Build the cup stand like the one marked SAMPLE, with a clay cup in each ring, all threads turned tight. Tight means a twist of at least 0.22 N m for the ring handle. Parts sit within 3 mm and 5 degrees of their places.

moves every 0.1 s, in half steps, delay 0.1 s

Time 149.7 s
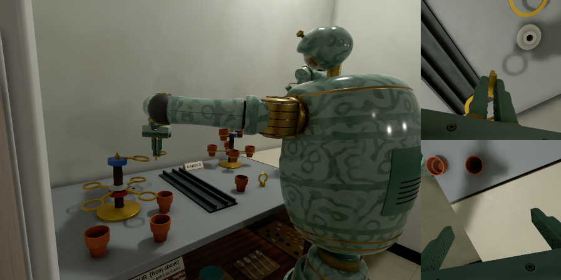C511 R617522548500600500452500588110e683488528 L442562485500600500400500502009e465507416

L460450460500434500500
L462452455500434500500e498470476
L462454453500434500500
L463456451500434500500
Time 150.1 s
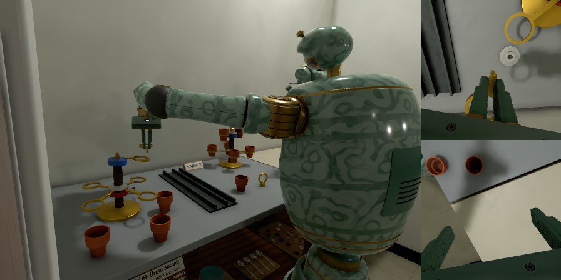C511 R617522548500600500452500588110e683488528 L433552476500600500410500456009e465501411

L467460447500432500500
L469464445500434500500
L468468441500434500500
L472472436500434500500
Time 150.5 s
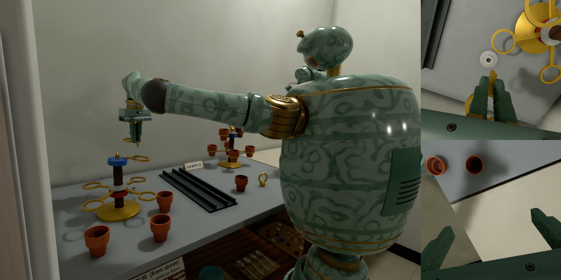C511 R617522548500600500452500588110e683488528 L426544465500600500441500419009e465498404

L475478430500434500500
L477482426500434500500
L481486423500434500500
L482492419500434500500
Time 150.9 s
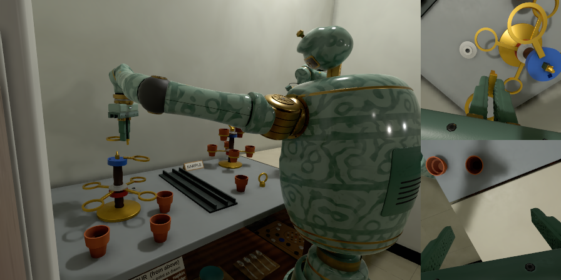C511 R617522548500600500452500588110e683488528 L422541452500600500479500402009e465498396

L484496415500434500500
L484500413502434500500
L487508421500440500500
L490518431500448500500
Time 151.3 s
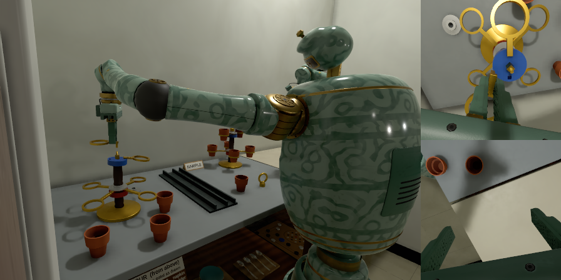C511 R617522548500600500452500588110e683488528 L418541433500600500531500405009e467502381

L494522456500466500500
L496522478500482500500
L499514494
L500504500500498500500
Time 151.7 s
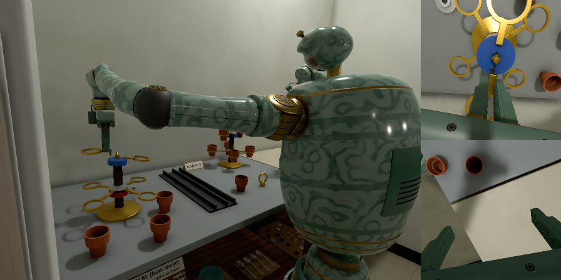C511 R617522548500600500452500588110e683488528 L417546427500600500546500411009e468505377

hold
hold
L500504498498500500500
L502508498
L502512500
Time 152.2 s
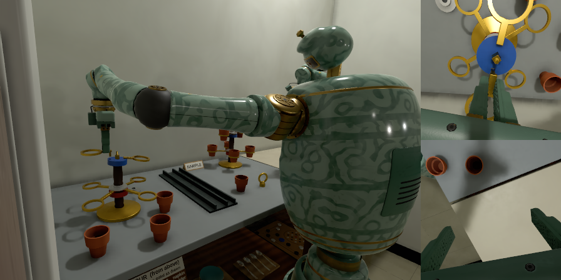C511 R617522548500600500452499588110e683488528 L417546427500600500546500411009e468505377

L502512500
L500512500
L500512498
L502512498500498500500
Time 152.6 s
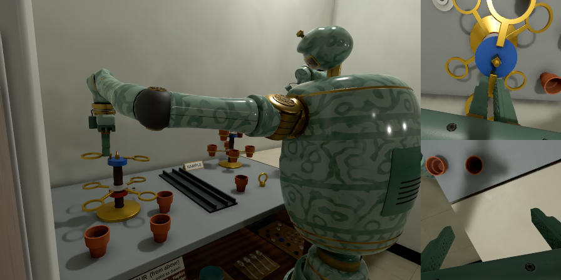C511 R617522548500600500452499588110e683488528 L417549427500600499546499411009e468505377

L502512498500496500500
L502512498500494500500
L502510498500494500500
hold
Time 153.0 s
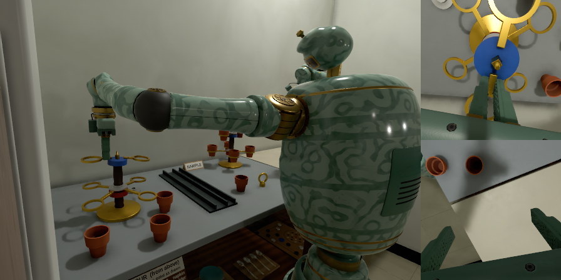C511 R617522548500600500452499588110e683488528 L417552426500600499549499413009e468506376

L502500498
hold
hold
L502500500500500500515
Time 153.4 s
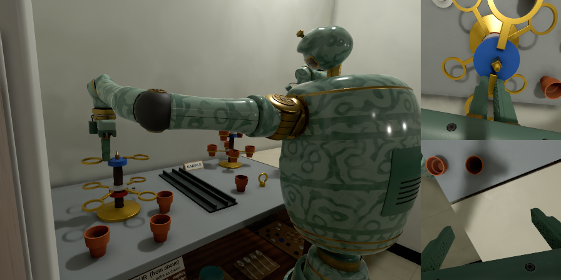C511 R617522548500600500452500588110e683488528 L418552426500600499550499413009e469506376

hold
hold
hold
L500498498
L500488498
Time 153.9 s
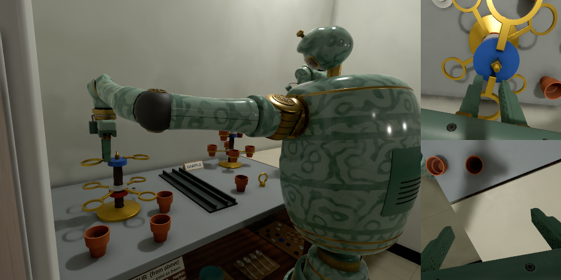C511 R617522548500600500452499588110e683488528 L418552426500600499550499413024e469506376

L500474504500502500500
L504458522500512500500
L506454544500524500500
L509472573500540500500e487470555
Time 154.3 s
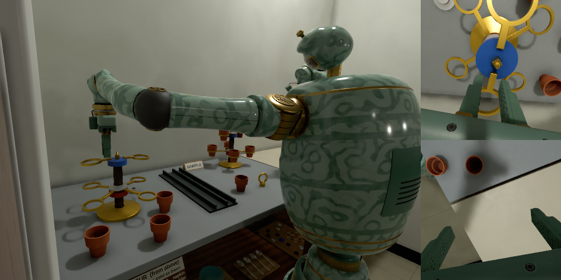C511 R617522548500600500452499588110e683488528 L418546429500600499545499411024e468504380

L511498597500554500526e486472570
L511530601500562500500e487482572
L509556594500566500500
L508572582502566500500
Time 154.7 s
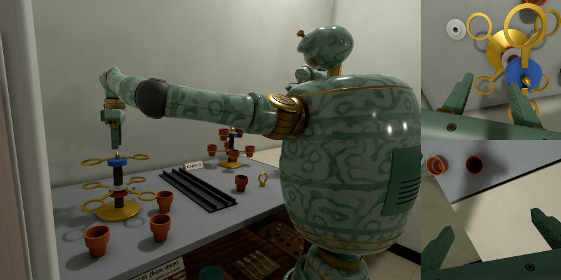C511 R617522548500600500452500588110e683488528 L420548448500600499508499400050e465500394

L508582570502566500500
L508590562502568500500
L507596558502568500500
L505600556502566502500
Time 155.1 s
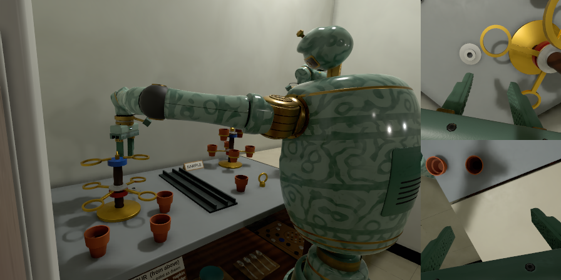C511 R617522548500600501452499588110e683488528 L421563461500600499467500406050e464504403

L505600552502562502500
L504592542500552502500
L505580530500540500500
L501556516502526500500
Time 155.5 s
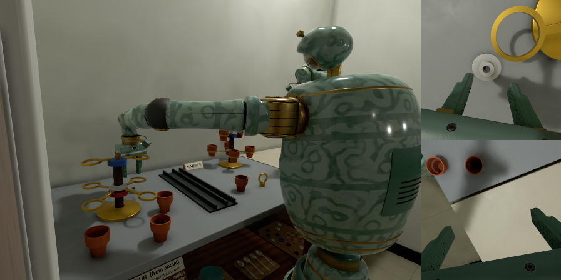C511 R617522548500600500452499588110e683488528 L422585472500600499427500431050e465515417

L501536506502514502500
L500516500
hold
hold
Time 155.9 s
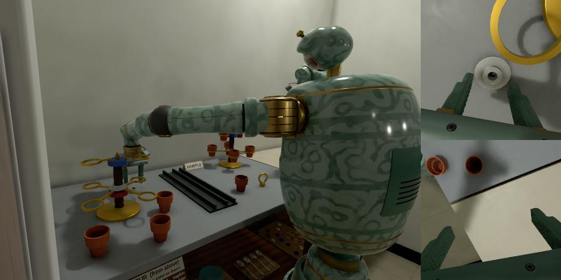C511 R617522548500600500452499588110e683488528 L422591474500600500421500438050e466517419

L500498498500500500494
L500504496
L501512494e498498502
L502520496500498498500
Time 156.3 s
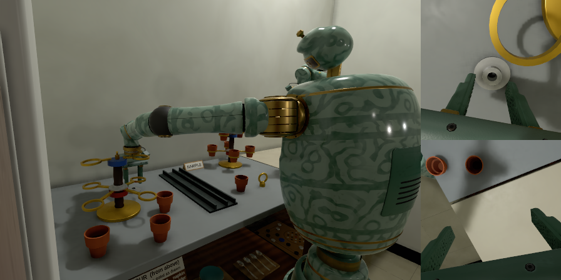C511 R617522548500600500452500588110e683488528 L422592473500600500421500438044e466517419

L502520498
L502518498
L502512498
L500506500
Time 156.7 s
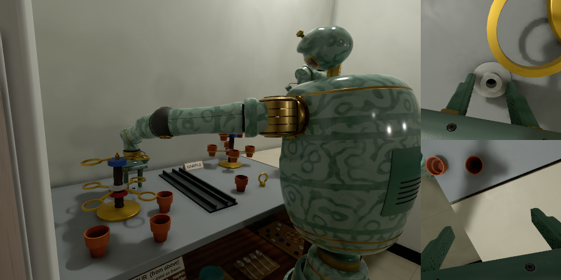C511 R617522548500600500452500588110e683488528 L423596473501600500422500438044e466519420

hold
hold
L500500498500500500460
L500500498500500500460
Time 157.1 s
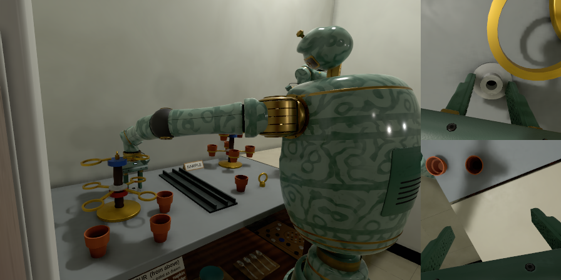C511 R617522548500600500452499588110e683488528 L422597473501600500422500438044e466519420

L502498498500500500460
hold
L500496500
L500488500
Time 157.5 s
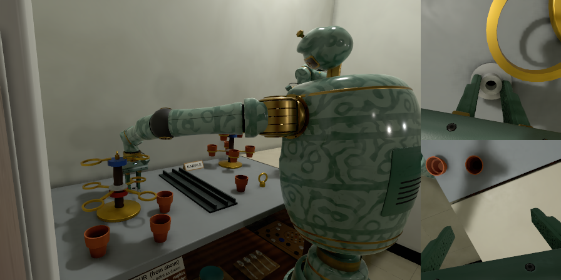C511 R617522548500600500452500588110e683488528 L423597473501600500422500438029e466519420

L500472500500502500500
L500446498500508502500
L500422496500514500500
L501402492500520500500
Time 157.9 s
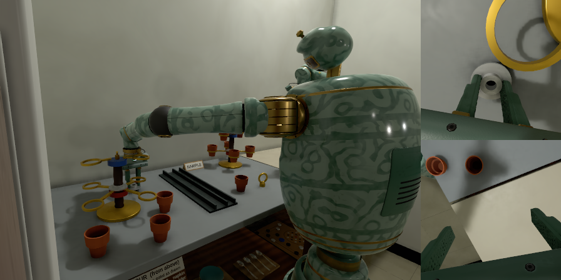C511 R617522548500600500452500588110e683488528 L422591473500600500420500439029e466517418

L501392486500524500500
L501392468500526500500
L501398450500528500500
L502406432500528500500
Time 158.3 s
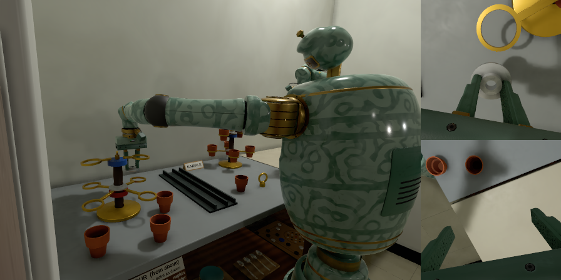C511 R617522548500600500452500588110e683488528 L423568468500600500411500455029e464507407

L503416419498528500500
L502424411498526500500
L502430409498526500500
L502438415498522498500
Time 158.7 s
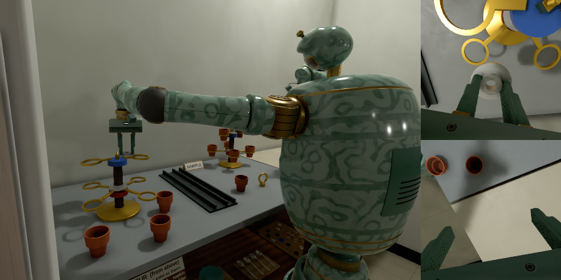C511 R617522548500600500452500588110e683488528 L423551452500600500404500473029e465504391

L503448425498518498500
L503464445500512500500
L503478464500508500500
L502490482
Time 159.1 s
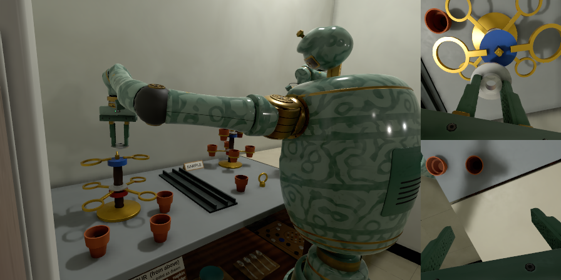C511 R617522548500600500452500588110e683488528 L424542439500600501401500484029e467504382

hold
hold
L501498490
L504498478
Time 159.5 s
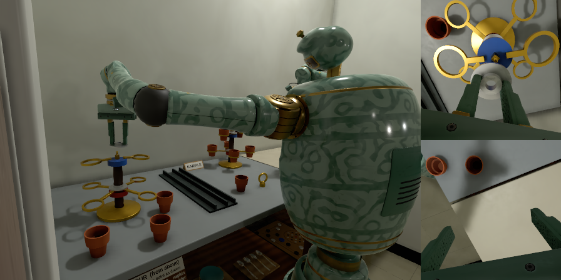C511 R617522548500600500452500588110e683488528 L424541437500600500401500485029e467504382

L503500472
L504502474
L504504478
L503508484
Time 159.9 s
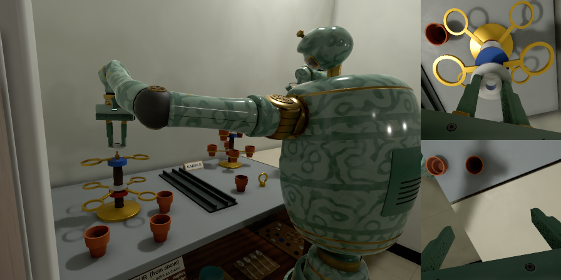C511 R617522548500600500452499588110e683488528 L424542432500600500401500485029e468505377

L501512490
L502518496
L502522498
L502522500
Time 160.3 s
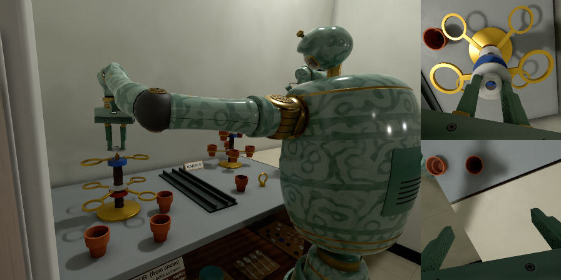C511 R617522548500600500452499588110e683488528 L425545430500600500401500485029e469506376

L500520500
L500518500
hold
hold
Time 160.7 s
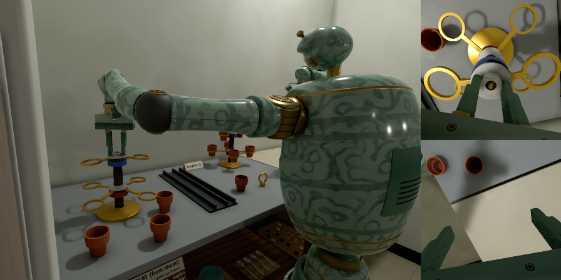C511 R617522548500600500452499588110e683488528 L425549430500600500401500485029e469507375

hold
L502500498502500500515
hold
L500498498500500500500
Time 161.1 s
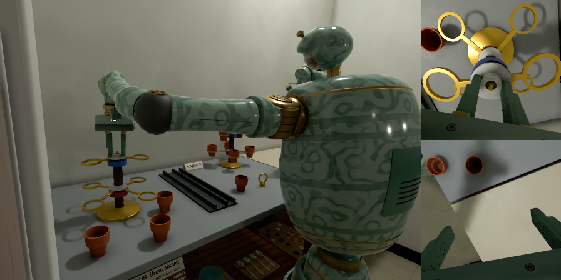C511 R617522548500600500452500588110e683488528 L425549430500600501401500485033e469507375

L500498500
L500492500
L502482500
L510468503500502500500
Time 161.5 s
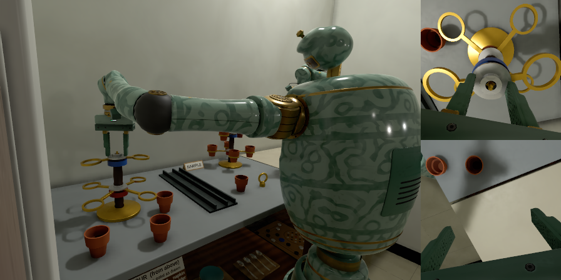C511 R617522548500600500452500588110e683488528 L425549430500600501401501485044e469507375

L527458512500506500500
L555466525500514500500
L580488539500520500500
L597510545500524500500
